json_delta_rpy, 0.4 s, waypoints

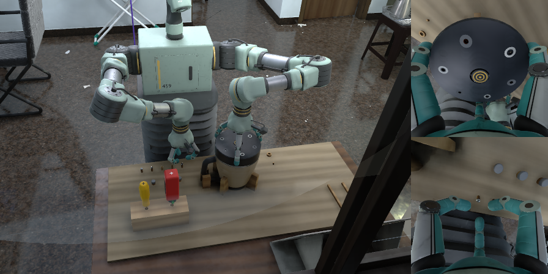R 293 -10 61, 0 0 -100, -24 -97 0, 34, tips 0 -25 132, 22 13 133, -22 13 133. L 388 185 191, 0 0 -100, 96 -27 0, 142, tips 0 88 142, 77 -44 142, -77 -44 142. Base. Camera 1312 -103 1046, -75 14 -65, 16 99 3

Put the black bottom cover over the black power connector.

{"right": {"position": {"x": -1.2, "y": 3.2, "z": -27.3}, "grip": 0.16, "thumb": {"thumb_x": 0.0, "thumb_y": 6.0, "thumb_z": 0.0}, "index": {"index_x": -4.0, "index_y": -2.0, "index_z": 0.0}, "middle": {"middle_x": 5.0, "middle_y": -3.0, "middle_z": 0.0}}, "left": {"position": {"x": 0.4, "y": 0.2, "z": 0.7}, "rotation": {"roll": -0.1, "pitch": -0.1, "yaw": 0.0}, "thumb": {"thumb_x": 0.0, "thumb_y": 1.1, "thumb_z": 0.0}, "index": {"index_x": 1.2, "index_y": -0.1, "index_z": -0.1}, "middle": {"middle_x": -1.1, "middle_y": -0.1, "middle_z": -0.1}}}
